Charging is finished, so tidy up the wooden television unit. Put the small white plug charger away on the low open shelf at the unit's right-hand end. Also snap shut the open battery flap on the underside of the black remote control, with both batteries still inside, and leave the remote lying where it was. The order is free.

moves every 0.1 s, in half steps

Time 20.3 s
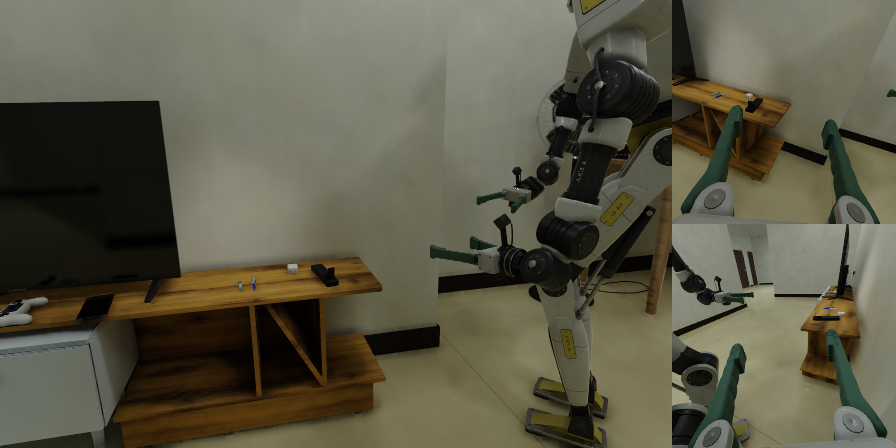C514 R641581619422512439438492578124e726494663 L571584505451507587587500549124e631495454

L500500500500500500460
L486486522505508496460
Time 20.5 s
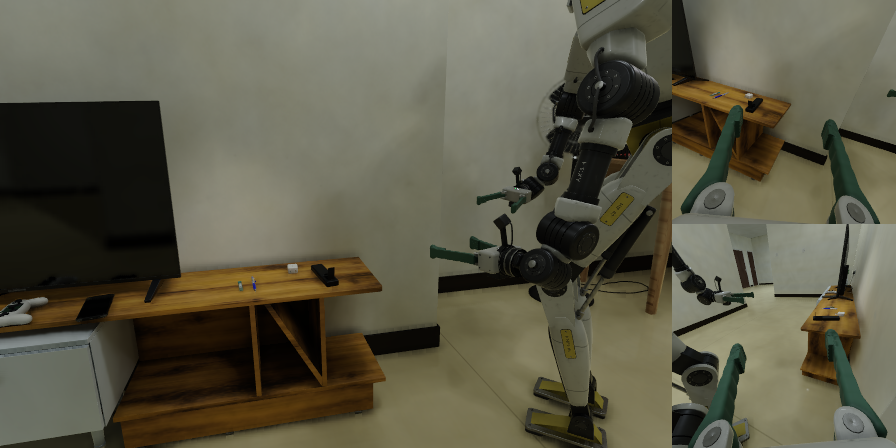C514 R641581619422512439438492578124e726494663 L571584505451507587587499549120e631495454

L464466553513518492460
L448450574516526489460
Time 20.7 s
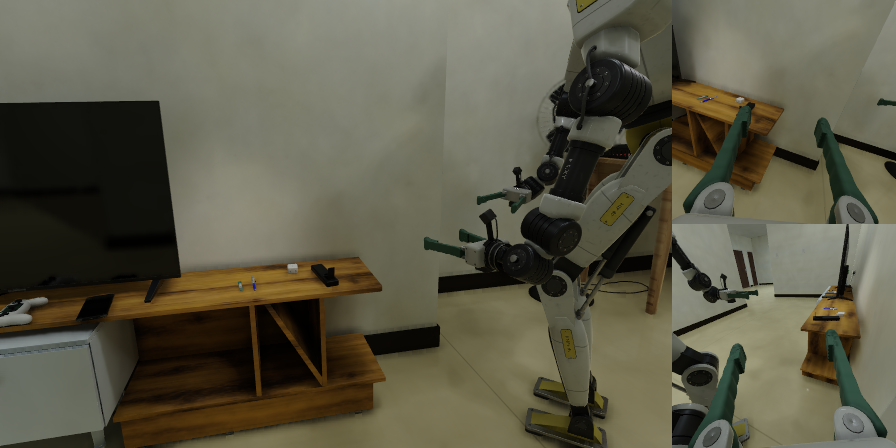C514 R641581619422512439438492578124e727494663 L567580510456504590590496544101e627495453

L449446579514528488460
L451444576511530488460
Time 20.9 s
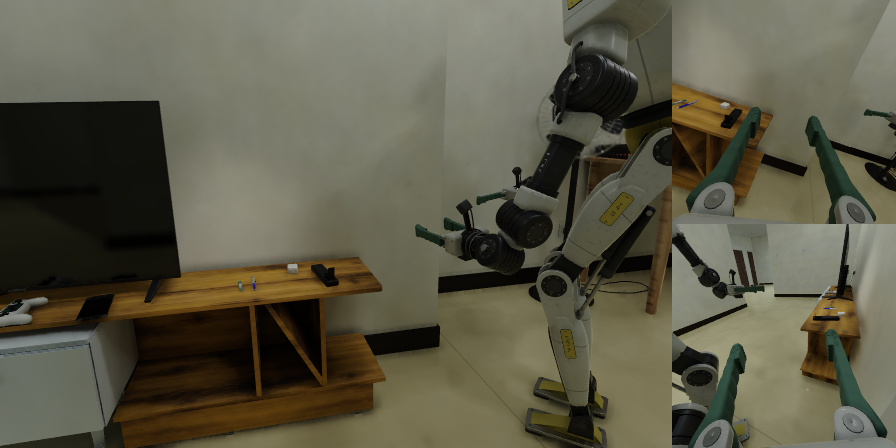C514 R640581619422512439438492578124e726494663 L561574519466501594594489534072e619493452

L455440574507532488460
L457436572501532488460
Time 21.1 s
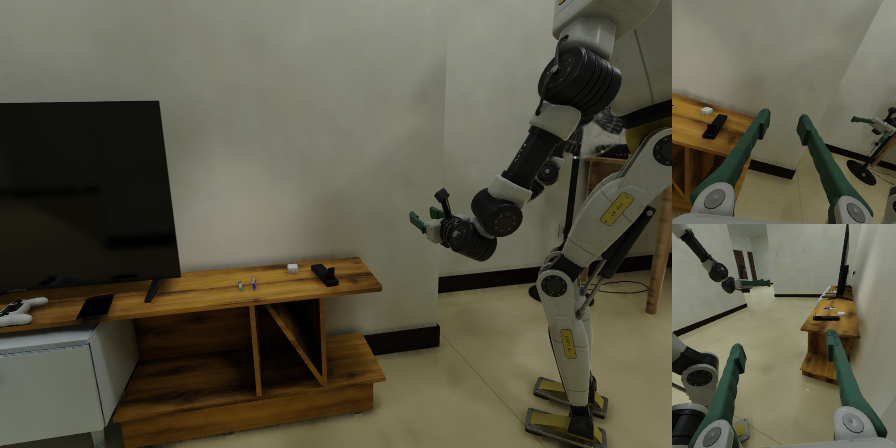C514 R641581619422512439438492578124e726494663 L555566530481499598597483519036e611490451

L459436572499532492460
L459434569496532492471
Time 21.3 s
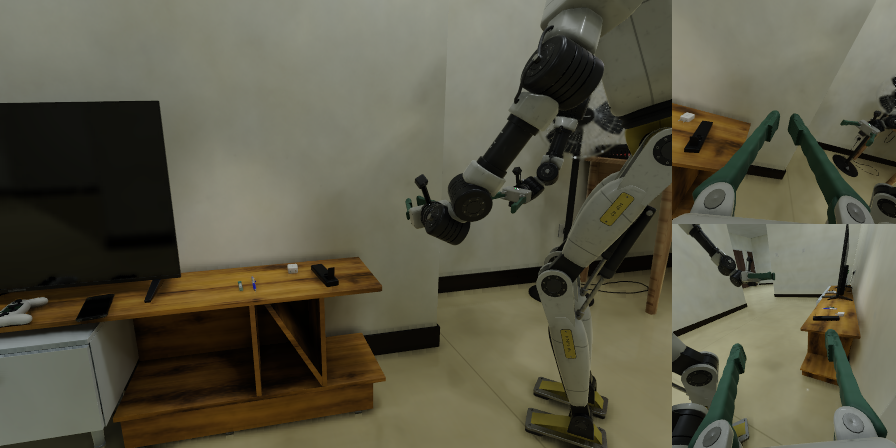C514 R641581619422512439438492578124e727494663 L551559538493500600598480507008e602485450

L457432568490532493500
L458432563484530495500
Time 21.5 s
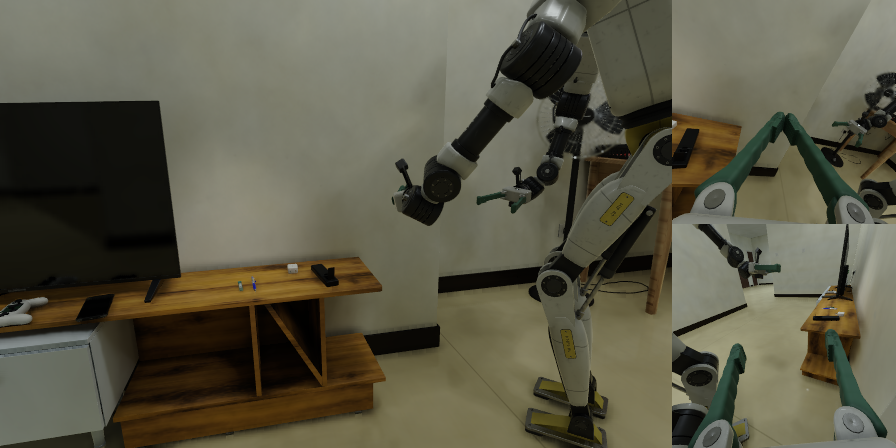C514 R641581619422512439438492578124e726494663 L546551545504505600597477497000e592480450

L459434559478528496500
L459434552474526498500
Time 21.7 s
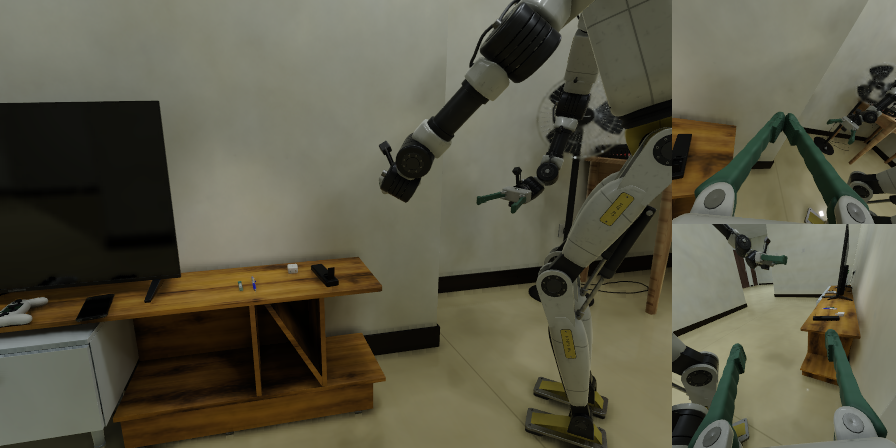C514 R641581619422512439438492578124e726494663 L543546550512511599597476491000e582472450

L460436547472522501500
L457440541468516503500
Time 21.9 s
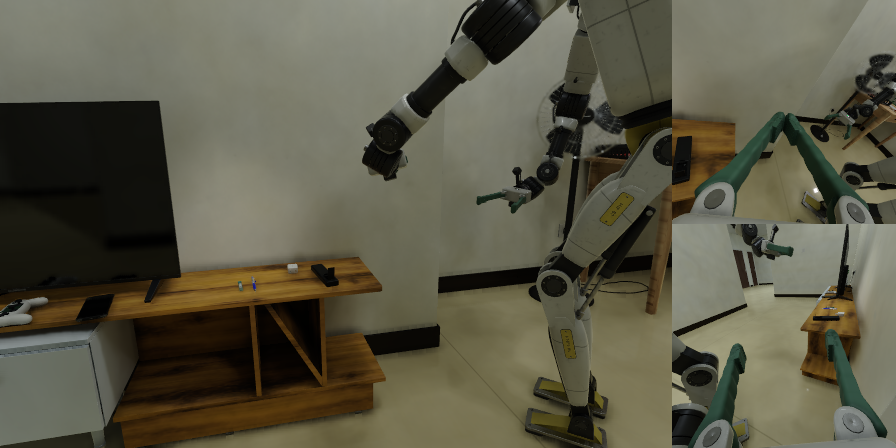C514 R640581619422512439438492578124e726494663 L537537557521524595596475485000e573464451

L454442536466510505500
L451444529465506507500
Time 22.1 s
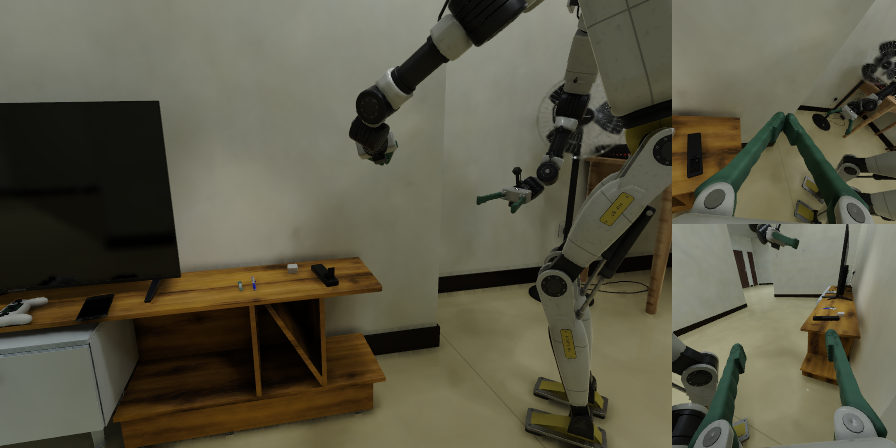C514 R640581619422512439438492578124e727494663 L533532560523534591596475485000e567456452

L452450522466502509500
L451452516466496512500
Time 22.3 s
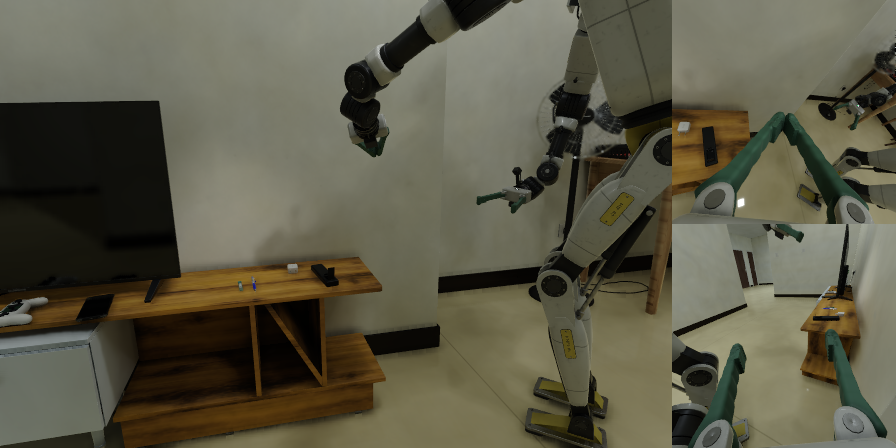C514 R640581619422512439438492578124e726494663 L526525563521549584597477489000e562449453

L452452514466494512500
L448450509469490512500
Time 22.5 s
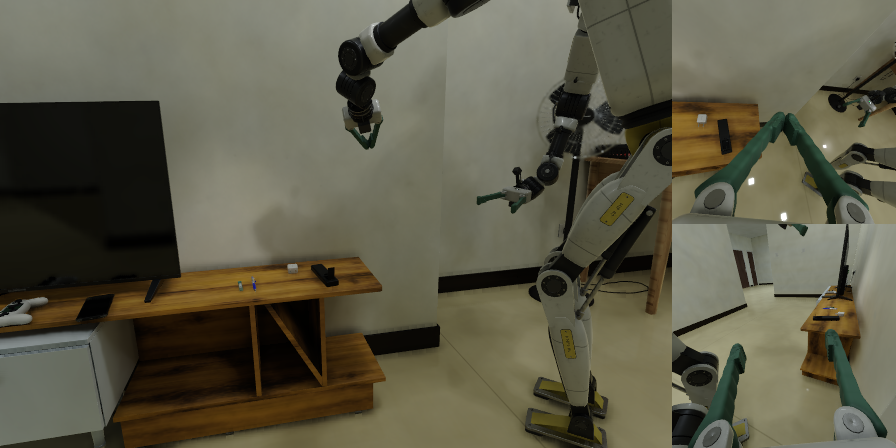C514 R641581619422512439438492578124e727494663 L521520564516560578598481495000e559444453

L448452506469488512500
L448454504470484513500
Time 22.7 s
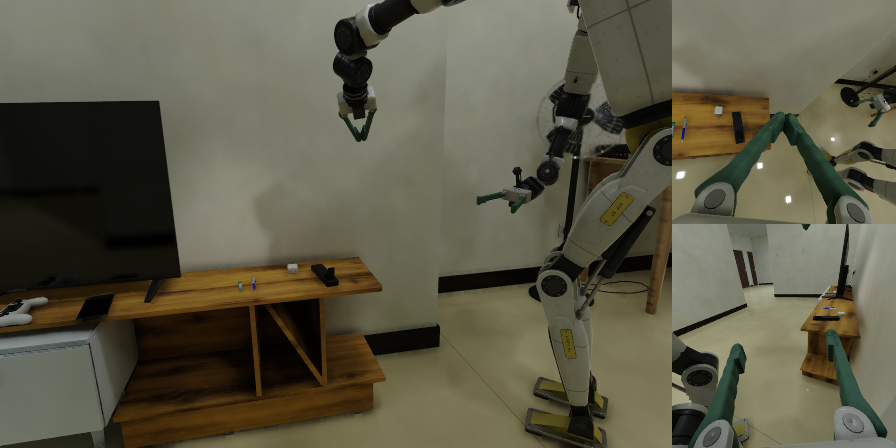C514 R641581619422512439438492578124e726494663 L515515565509570571599485502000e556439455

L448452504474482515500
L448452499474480515500
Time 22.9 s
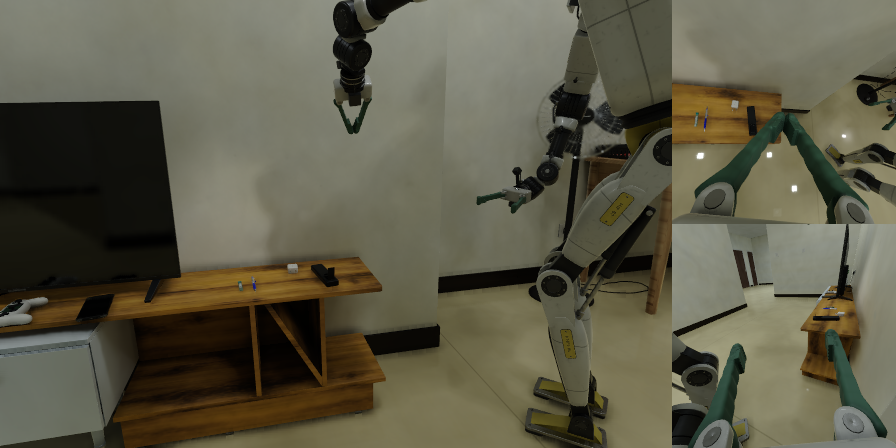C514 R641581619422512439438492578124e726494663 L509509565500577564599492510000e554435456

L449452495477478515500
L449454492478476516500
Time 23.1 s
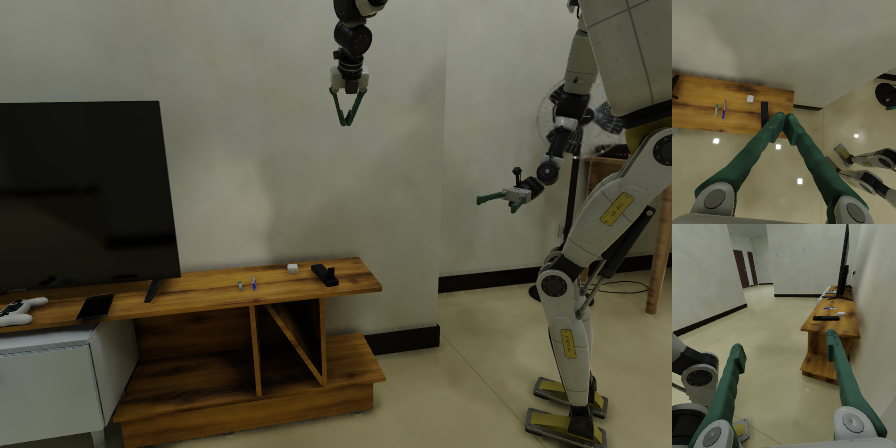C514 R641581619422512439438492578124e726494663 L503504564489582557598499520000e552432458

L449456492478476516500
L448454494480476517500
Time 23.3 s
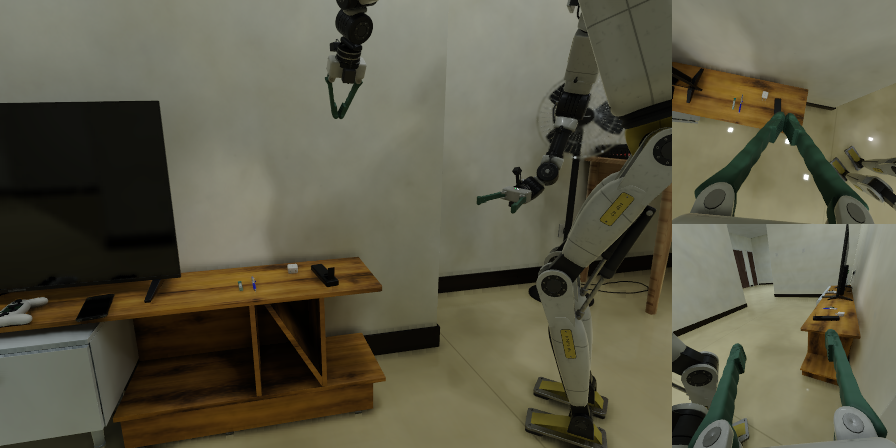C514 R641581619422512439438492578124e726494663 L499500563482584551596505526000e551429461

L448454494480476517500
L462466494483480513500
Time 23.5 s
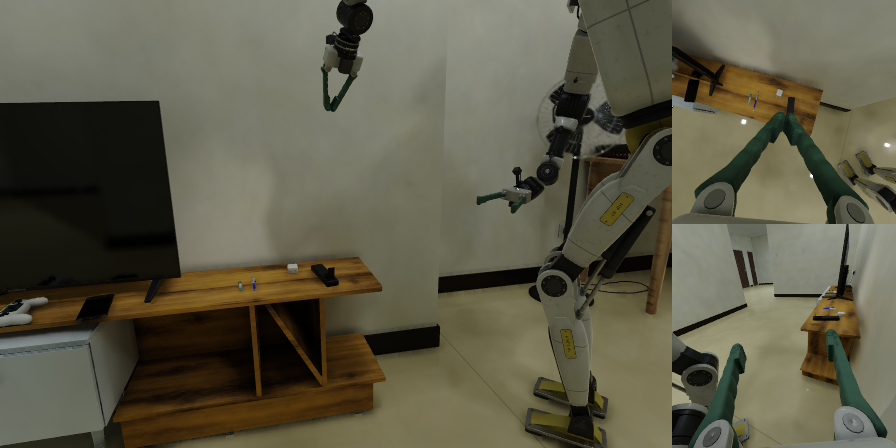C514 R641581619422512439438492578124e726494663 L492494562470586541592515536000e549426465

L484484498491490506500
hold
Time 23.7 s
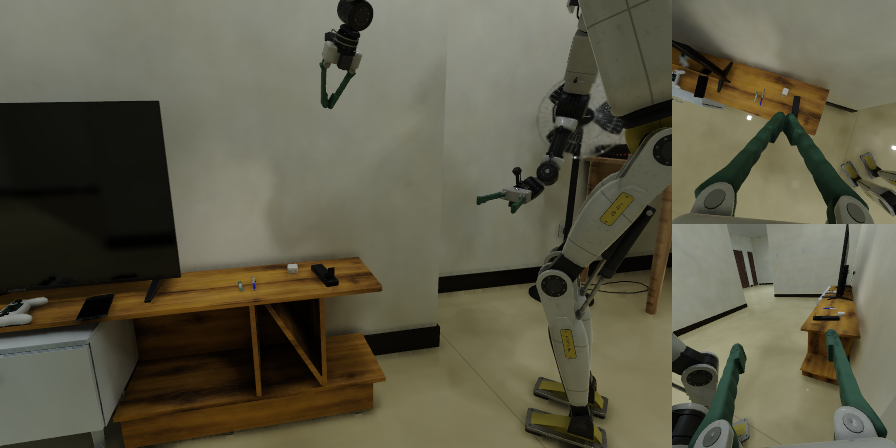C514 R641581619422512439438492578124e726494663 L491493562468587537591518538000e548425467

hold
L500502500
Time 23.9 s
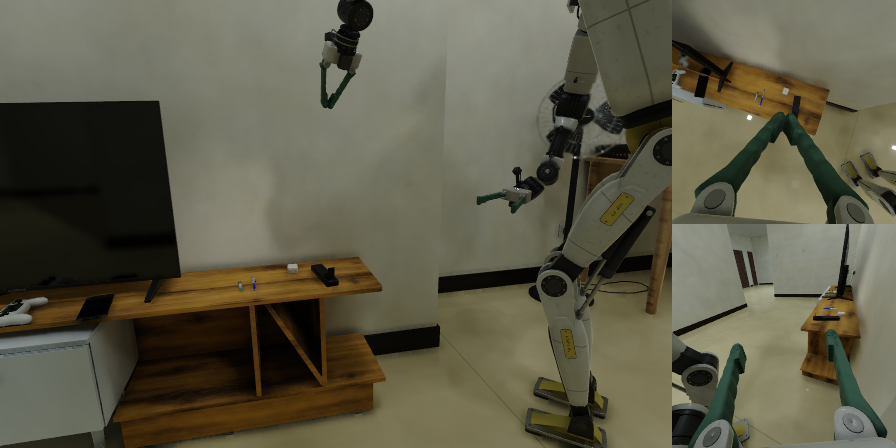C514 R641581619422512439438492578124e726494663 L491493562468587537591518538000e547425467

hold
hold
hold
